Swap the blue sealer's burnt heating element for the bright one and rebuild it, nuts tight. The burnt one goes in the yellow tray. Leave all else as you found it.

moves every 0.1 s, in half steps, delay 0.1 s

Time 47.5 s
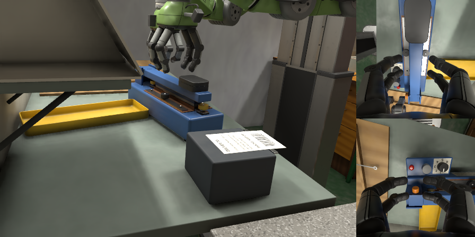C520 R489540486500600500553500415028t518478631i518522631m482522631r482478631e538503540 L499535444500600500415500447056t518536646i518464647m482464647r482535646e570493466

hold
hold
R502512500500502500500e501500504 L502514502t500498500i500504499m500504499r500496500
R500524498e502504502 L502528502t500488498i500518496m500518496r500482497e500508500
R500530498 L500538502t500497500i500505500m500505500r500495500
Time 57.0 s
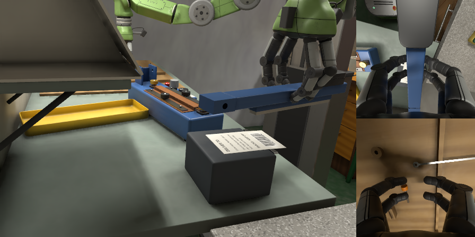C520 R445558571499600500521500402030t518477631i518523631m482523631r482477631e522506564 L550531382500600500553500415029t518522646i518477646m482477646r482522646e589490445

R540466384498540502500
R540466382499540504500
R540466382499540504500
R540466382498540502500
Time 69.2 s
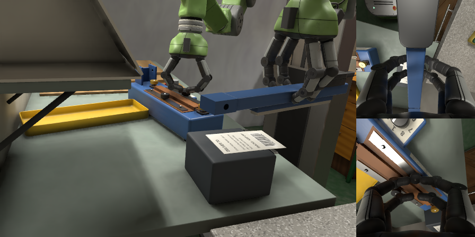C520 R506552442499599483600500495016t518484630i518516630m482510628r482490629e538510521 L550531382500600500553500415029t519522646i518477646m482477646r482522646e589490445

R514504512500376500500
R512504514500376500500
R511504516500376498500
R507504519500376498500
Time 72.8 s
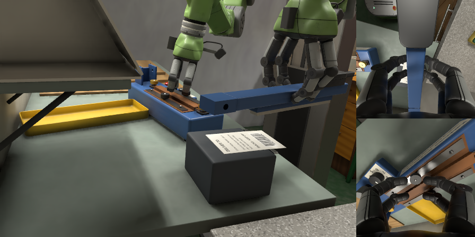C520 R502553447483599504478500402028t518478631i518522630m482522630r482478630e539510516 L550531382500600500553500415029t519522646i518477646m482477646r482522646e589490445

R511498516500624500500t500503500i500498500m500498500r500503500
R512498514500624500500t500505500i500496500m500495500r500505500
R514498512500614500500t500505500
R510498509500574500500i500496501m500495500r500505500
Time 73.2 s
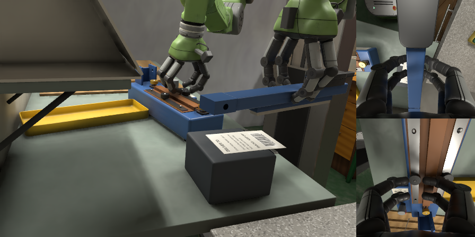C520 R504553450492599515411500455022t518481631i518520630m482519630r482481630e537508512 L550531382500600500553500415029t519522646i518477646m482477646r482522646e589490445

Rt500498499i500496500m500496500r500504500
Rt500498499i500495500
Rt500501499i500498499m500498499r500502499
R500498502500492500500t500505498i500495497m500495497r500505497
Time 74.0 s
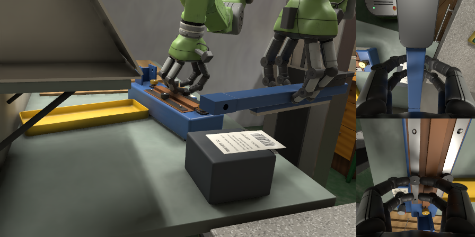C520 R503553449488599512430500429017t518483630i518515630m482511628r482489628e537508512 L550531382500600500553500415029t519522646i518477646m482477646r482522646e589490445

R492498491500378500500i500493497m500496498r500504498
R496500488500378500500t500505497i500492496
R500500488500378500500t500505497i500491495m500497498r500503498
R502500488498378500500m500498499r500502499
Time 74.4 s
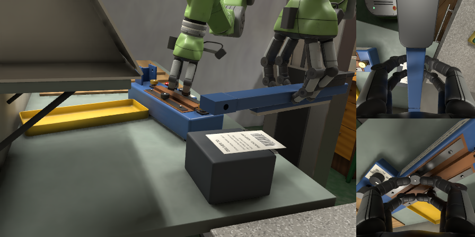C520 R502552446483599501499500400016t518484630i518515630m482508627r482493627e539510516 L550531382500600500553500415029t519522646i518477646m482477646r482522646e589490445

R506500489498378500500i500492497m500499500r500501500
R509500490500376500500t500504498i500493497
R511500494500376500500t500503499i500494498m500501501r500499501
R513500496500378500500i500495498m500502501r500498501
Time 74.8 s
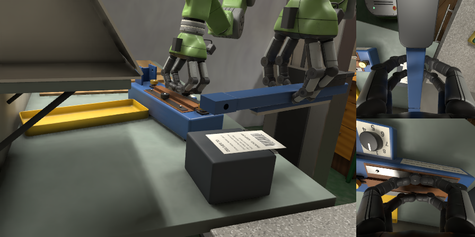C520 R503552443489599487577500436016t518484630i518516630m482507627r482493627e539512519 L550531382500600500553500415029t519522646i518477646m482477646r482522646e589490445

R516500499500378500500t500502499i500496498m500503501r500497501 Lm501546470
R517500503500378500500t500501500i500496499m500503502
R515500508500378500500i500497499r500497501
R514500510500378500500i500494498m500500501r500500501
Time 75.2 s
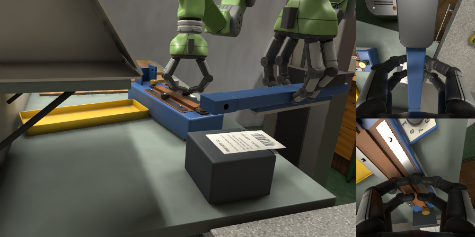C520 R508552442505599484596500529016t518484630i518516630m482510629r482490628e537509520 L550531382500600500553500415029t519522646i518477646m482477646r482522646e589490445

R512500514500376498500m500499499
R511500516500376498500r500501500
R507500519500378500500t500502499
R503500520500378500500
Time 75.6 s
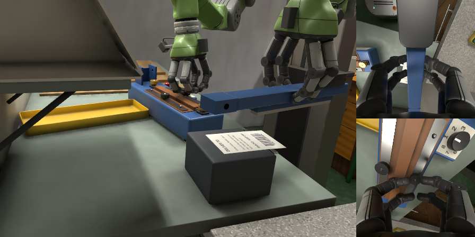C520 R510552444515599492548500588016t518484630i518516630m482510628r482490629e535506518 L550531382500600500553500415029t519522646i518477646m482477646r482522646e589490445

R501500520500378500500
R497500521500378500500
R493502519500378500500
R491500518502376500500
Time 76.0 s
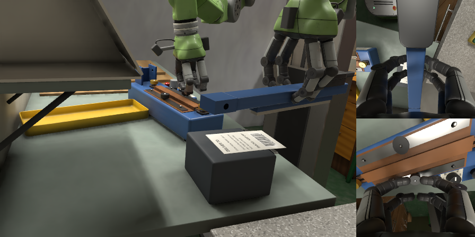C520 R510552448516599506464500593016t518483630i518516630m482510628r482490629e534499515 L550531382500600500553500415029t519522646i518477646m482477646r482522646e589490445

R488500516502376500500
R486500512502384500500t500502499i500496498
R489500508500420500500t500501500i500499500
R497500505500468500500t500499500i500501500m500501500r500499500
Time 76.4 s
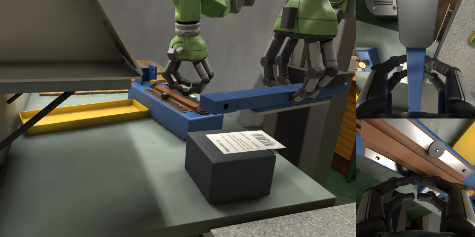C520 R508552451506599516407500536016t518483630i518515630m482510628r482490629e534492512 L550531382500600500553500415029t519522646i518477646m482477646r482522646e589490445

R506502501500536500500t500499500i500502500m500502500r500498500
R512502498502592500500t500498500i500502500m500503500r500497500
R513500494502620500500t500497500i500503500m500503500r500497500
R511498490500624500500t500495500i500506500m500508501r500493501
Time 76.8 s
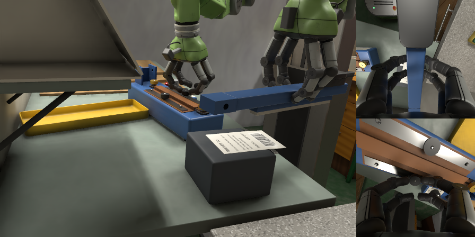C520 R509553450511598513424500565021t518481630i518518630m482512628r482488629e534493512 L550531382500600500553500415029t519522646i518477646m482477646r482522646e589490445

R509498490500624500500m500508501r500491501
R506498489500624500500t500499500i500503500m500507502r500492501
R502496488500624500500r500495501
R498498488500624500500t500501501i500499501m500503502
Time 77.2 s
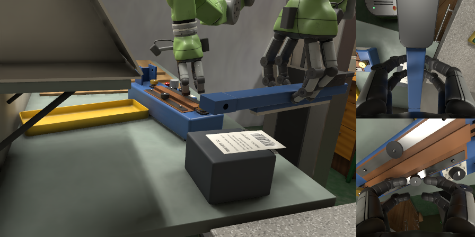C520 R510553446517598500503500600029t518477630i518523630m482519629r482480630e533500515 L550531382500600500553500415029t519522646i518477646m482477646r482522646e589490445

R494500489500622500500m500502501
R492500489500624500500i500499500
R489498492500624500500
R485498496500624500500
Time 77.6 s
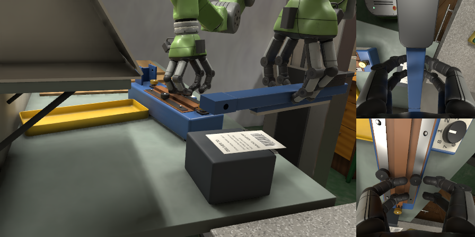C520 R509553443511599487579499561028t518478631i518522631m482522631r482479630e535507519 L550531382500600500553500415029t519522646i518477646m482477646r482522646e589490445

R486498498498624502500
R486498502498624502500
R485498507500624500500
R485498508500624498500
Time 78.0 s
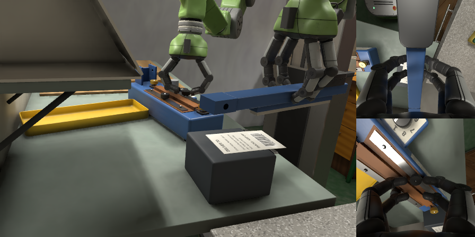C520 R505553442496599483597500477028t518478631i518521631m482522631r482479630e538512521 L550531382500600500553500415029t519522646i518477646m482477646r482522646e589490445

R487498510500624500500
R488500516500624500500
R493498519500622500500
R497498519500622500500
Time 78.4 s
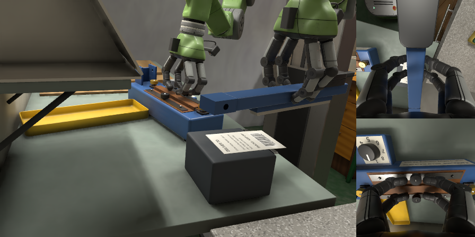C520 R502553444485599493543500410028t518478631i518521631m482522631r482479630e539512519 L550531382500600500553500415029t519522646i518477646m482477646r482522646e589490445

R501498520500624500500
R503498520500624502500
R507498519500624500500
R509498517500622500500t500503500i500497500m500497500r500502501
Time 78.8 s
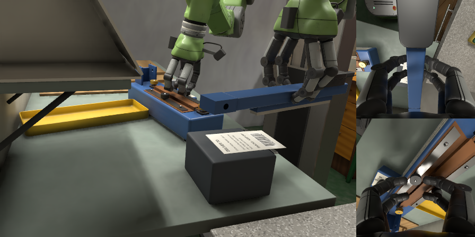C520 R502553448484598507457500410028t518478631i518521631m482522631r482479630e539510515 L550531382500600500553500415029t519522646i518477646m482477646r482522646e589490445

R512498514500622500500t500505500i500495500m500495500r500504501
R514498512500614500500t500505500m500495500r500505500
R510496509500574500500t500504500i500495500m500495500r500505500
R503498506500530500500t500499499i500499499m500499499r500502499
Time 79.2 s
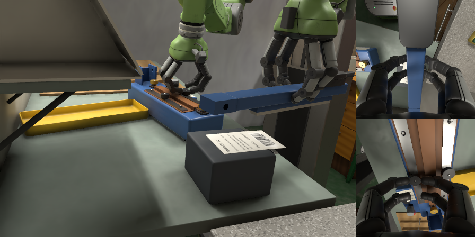C520 R505553451495599516404500471020t518482631i518517631m482517631r482482631e536508511 L550531382500600500553500415029t519522646i518477646m482477646r482522646e589490445

R501498504t500502498i500496498m500496498r500504498
Rt500504496i500492495m500493495r500507495
R500498502500490500500t500506496i500491495m500492495r500508495
R496496501500450500500t500508497i500490496m500492497r500508497
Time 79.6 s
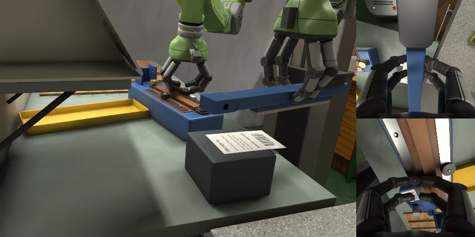C520 R505553451496598517403500476017t518482630i518515629m482512627r482488628e536508511 L550531382500600500553500415029t519522646i518477646m482477646r482522646e589490445

R489496498500406500500
R489496494500382500500i500490496
R490498491500378500500t500508497i500489495m500498500r500502500
R494498489500378500500t500507497
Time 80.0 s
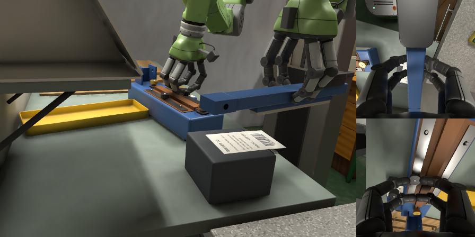C520 R502553449485598509447500415016t518483630i518515630m482507626r482493626e538509513 L550531382500600500553500415029t519522646i518477646m482477646r482522646e589490445

R496500488500378500500t500506497i500490495m500500501r500500501
R500500488500378500500t500504498i500492497m500502501r500498501
R502500488500378500500t500503499i500494498m500503502r500497502
R506500489500378500500t500502499i500495498m500504502r500496502
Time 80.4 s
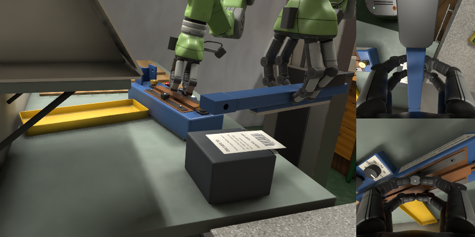C520 R502553445484599495532500405016t518483631i518516631m482508627r482492628e539512518 L550531382500600500553500415029t519522646i518477646m482477646r482522646e589490445

R509500492500378500500i500496498m500504502r500496502
R511498494500378500500t500502499
R513500496500378500500
R516500499500378498500t500503499i500493497m500499499r500501499
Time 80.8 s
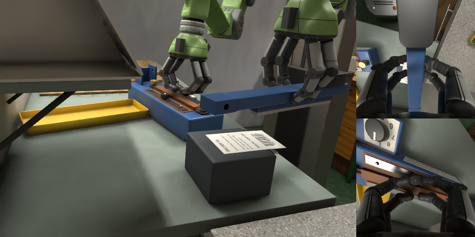C520 R504552442492599485589500454017t518483631i518516631m482512629r482488629e539512520 L550531382500600500553500415029t519522646i518477646m482477646r482522646e589490445

R517500503500376498500t500504498i500491496m500496498r500504498
R515500508500376500500t500505498i500489495m500495497r500505497 Lt500468485i501547469m501546471r501455474
R514498510500378500500t500506497i500489494m500495497r500505497
R512498514500378500500i500489495m500497499r500503499
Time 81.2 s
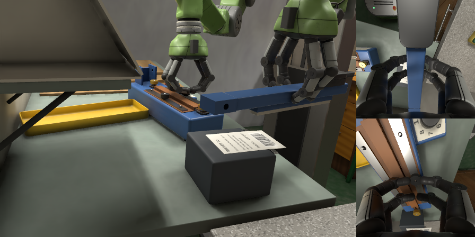C520 R508553442506599485592500539016t518484630i518516631m482508627r482492627e537510520 L550531382500600500553500415029t519522646i518477646m482477646r482522646e589490445

R511500516500378498500t500505498i500490495m500499500r500501500
R507500519500378498500t500504499i500491496m500501501r500499501
R503500520500378500500t500503499i500492497m500502501r500498501
R499500520500376500500t500502499i500493497m500503501r500497501
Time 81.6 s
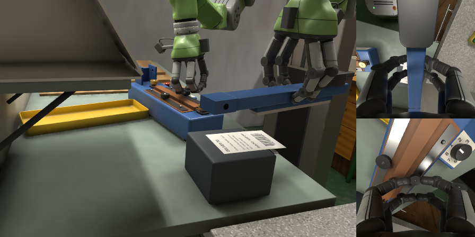C520 R511553445517599495529500596016t518484631i518516630m482508627r482492627e534505517 L550531382500600500553500415029t519522646i518478646m482478646r482522646e589490445

R497500521500376500500t500501499i500494498m500504502r500496502
R493498519500376500500i500495498
R491498518502378500500
R488498514502378500500t500504498i500492496m500498499r500502499
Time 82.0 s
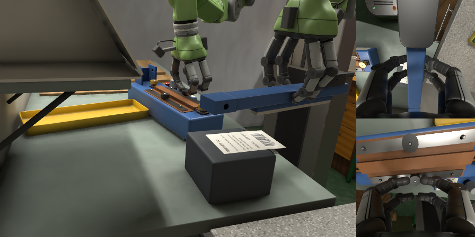C520 R510553449513599511436500576017t518483631i518516631m482511629r482489629e534496513 L550531382500600500553500415029t519522646i518478646m482478646r482522646e589490445

R488498512500384500500t500504499i500493497
R491500510500420502500t500501500i500498500m500499500r500501500
R497500507500468502500t500499500i500501500m500502500r500498500
R504500501500536500500t500498500i500502500m500503501r500497501e495494497
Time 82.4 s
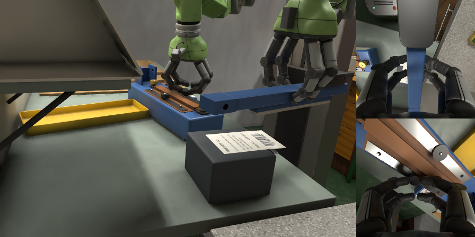C520 R507553451505599516405500530017t518482631i518516631m482510628r482490629e535492512 L550531382500600500553500415029t519522646i518478646m482478646r482522646e589490445

R512500498500592500500t500498500i500502500m500504501r500496501
R513498494500620500500t500497500i500503500m500504501r500496501
R511498492500624500500t500495500i500505500m500508501r500492501
R508498489500624500500t500497500i500505500m500507501r500493501
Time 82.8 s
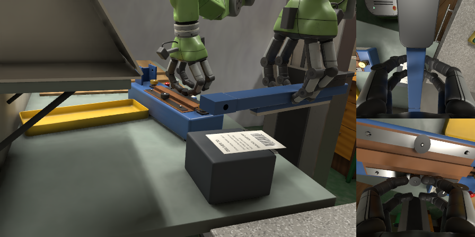C520 R510553449513599510441500580023t518479631i518519631m482514629r482486630e534494513 L550531382500600500553500415029t519522646i518478646m482478646r482522646e589490445

R506498487500624500500t500499500i500503500m500506501r500494501
R502498488500624500500t500501500i500501500
R498498488498622500500
R494498489498624500500t500501500m500501500r500499500
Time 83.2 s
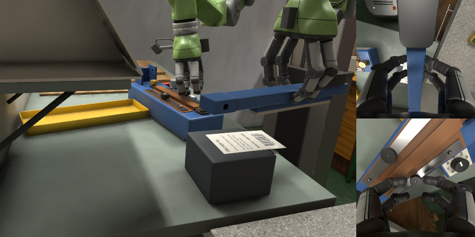C520 R510553445516599496525499597029t518477631i518522631m482521630r482479631e534502516 L550531382500600500553500415029t519522646i518478646m482478646r482522646e589490445

R490498489498624500500
R489498492500624498500
R487500496500624498500
R486498498500624500500
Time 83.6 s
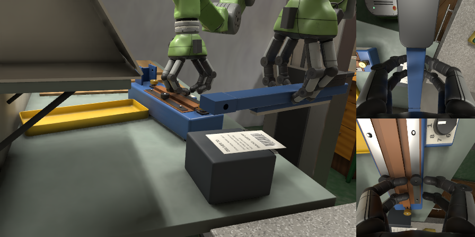C520 R508553442508599485591499542028t518478631i518522631m482521630r482479631e536508520 L550531382500600500553500415029t519522646i518478646m482478646r482522646e589490445

R484498503500624502500
R485498507500624500500
R485500510498624500500
R488498512500624500500
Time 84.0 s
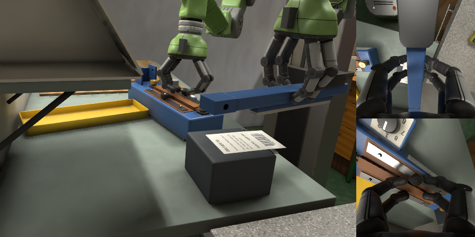C520 R504553443493599485589500455028t518478631i518522631m482521630r482479631e538511521 L550531382500600500553500415029t519522646i518478646m482478646r482522646e589490445

R490498516500624500500t500503500i500497500m500497500r500503500
R493498517500624500500t500505500i500495500m500495500r500505500
R497498517500616502500t500505500i500495500
R498498512500574502500t500504500i500495500m500495500r500505500
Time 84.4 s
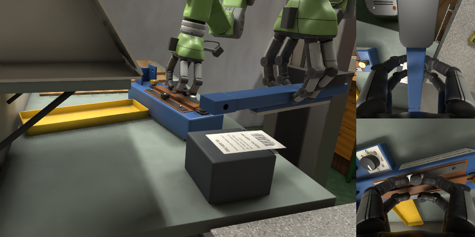C520 R502553445484599496522500402022t518482631i518519631m482518630r482482631e539511518 L550531382500600500553500415029t519522646i518478646m482478646r482522646e589490445

R499498508500528500500t500499499i500499499m500499500r500501500
R501498504t500501498i500495497m500497498r500504498
Rt500504496i500491495m500494496r500507496
R500498502500492500500t500506497i500490495m500492495r500509495
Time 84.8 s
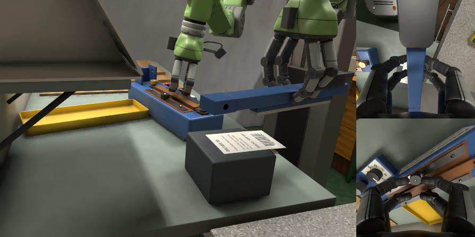C520 R501553446483599500500500400020t518482630i518518630m482515629r482485630e539511516 L550531382500600500553500415029t519522646i518478646m482478646r482522646e589490445

R502498498500454500500m500494497r500506497
R503498493498414500500t500507498i500489496m500494499r500505499
R507498491498392500500
R509498492500388500500t500507497i500488495
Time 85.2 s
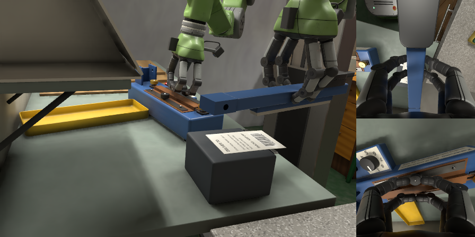C520 R502553444485599492548500412018t518483630i518517630m482507626r482493627e539512519 L550531382500600500553500415029t519522646i518478646m482478646r482522646e589490445

R511498494500386500500r500502499
R513500494500386500500i500489495m500499500r500501500
R514500498500386500500t500504498i500490496m500501501r500499501
R514500502500386500500t500503499i500492497m500502501r500498501
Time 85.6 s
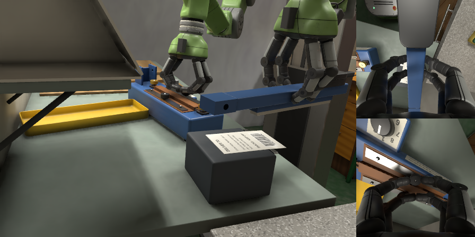C520 R505553442494599484594500466017t518484630i518517631m482507627r482493627e539512520 L550531382500600500553500415029t519522646i518478646m482478646r482522646e589490445

R515500504500386498500i500493497m500503501r500497501
R515500508500386498500t500502500i500494498m500504502r500497502
R514498510500386500500i500495498r500497501
R512498512500386500500i500494498r500499501
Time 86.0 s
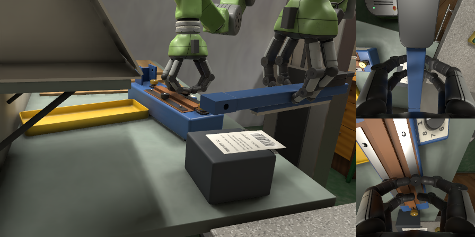C520 R508553443508599485589500545018t518483631i518517631m482510629r482490629e536509520 L550531382500600500553500415029t519522646i518478646m482478646r482522646e589490445

R510500515500386500500t501503498i500493497m500499499r500500499
R509500517500386500500t501504498i500492497m500498499r500502499
R507498517500386498500t500505498i500491496m500497498r500503498
R505498517500392498500t500504499i500493497
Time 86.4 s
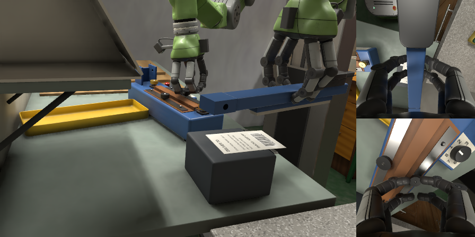C520 R510553445516599496529500596017t519483630i518516631m482510628r482490628e534504517 L550531382500600500553500415029t519522646i518478646m482478646r482522646e589490445

R502498514500426500500t500501500i500498499m500501500r500499500
R502500510498462500500t500499500i500501500m500502501r500497501
R503502508500484500500t500498500i500502500m500504501r500496501
R505504505500492500500t500502500i500498499m500502502r500498502
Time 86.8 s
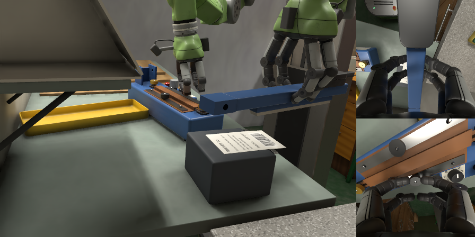C520 R510553447517599503483500599019t519482631i518517631m482510628r482490628e534500515 L550531382500600500553500415029t519522646i518478646m482478646r482522646e589490445

R505504503500496500500t500506498i500494497m500497500r500503500
R503500504t500509497i500489495m500493498r500507498
R501498504500498500500t500506497i500491496
Rt500504499i500494498m500499500r500501500
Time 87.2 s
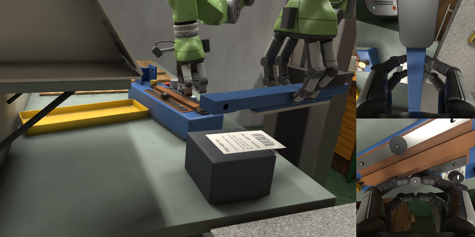C520 R511553447517599504480500598017t519484631i518517630m482507628r482493628e534500515 L550531382500600500553500415029t519522646i518478646m482478646r482522646e589490445

hold
hold
R498500511500462500500t500504498
R496500515500422500500
R495500517500404500500 Li501546470m501546471r501455473
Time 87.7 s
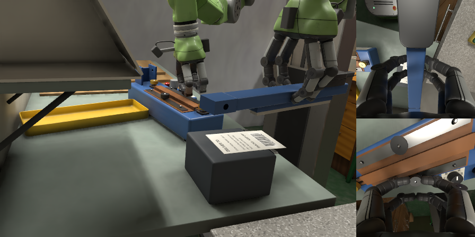C520 R511553448516599506471499596017t519484631i518517631m482508629r482492628e534499514 L550531382500600500553500415029t519522646i518478646m482478646r482522646e589490445

R492498515500408500500t500505497i500493497m500499499r500502499
R494496511500436500500t500506497i500491496m500498498
R497492509500468500500t500507497m500497498r500503498
R499480506500488500500t500507496i500490495m500496498r500504498
